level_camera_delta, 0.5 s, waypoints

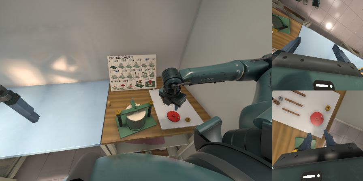R 192 380 314, 31 94 17, 65 -8 -76, 41. L -323 208 108, 0 100 0, -91 0 -42, 110. Base. Camera 1409, 0 66 75, 100 0 0

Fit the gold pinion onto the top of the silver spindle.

R620527511515546489500 L500500500500500500500 B500500500
